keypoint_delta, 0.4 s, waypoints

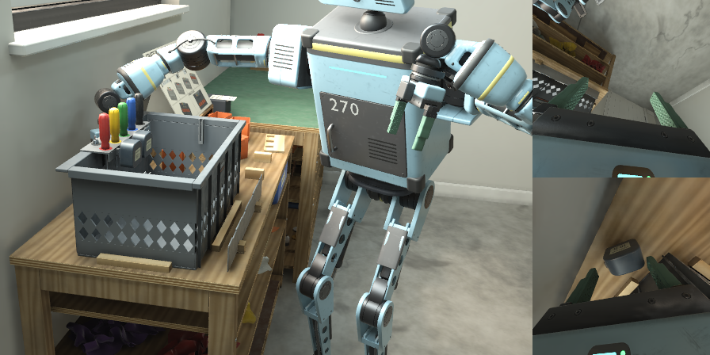R -451 633 1689, 5 100 -4, 80 -1 60, 86. L 319 339 1177, -20 98 -5, 23 0 -97, 110. Base. Camera 703, 2 36 93, 100 -5 0

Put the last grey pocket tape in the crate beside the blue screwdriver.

R500516506511502492491500515 L500500500 B500500500
